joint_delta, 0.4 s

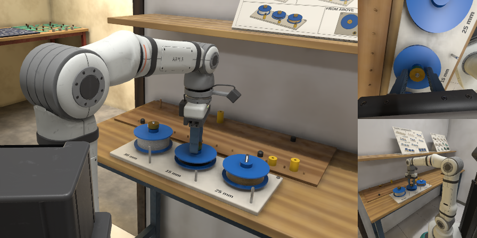R joints 40 -4 104 0 80 70, 354 -245 56, 0 0 -100, -94 33 0, 40. Torso joints 121. Base. Camera -397 -123 438, 92 -9 -38, -9 -100 3

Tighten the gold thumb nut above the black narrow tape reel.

R500500500500500486480 B500500500
